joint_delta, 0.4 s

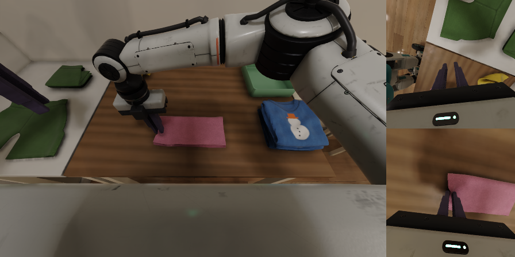R joints 99 -15 -103 72 102 -84 86, 384 127 17, 1 -10 -100, 0 -100 10, 10. L joints 91 79 -63 114 101 -113 -23, 363 391 174, 4 0 -100, 87 50 3, 22. Torso joints 267. Base. Head 0 58. Camera 138 0 421, 53 0 -85, 0 -100 0

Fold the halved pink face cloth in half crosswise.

R498504496505498500501495 L500499500499500499500500
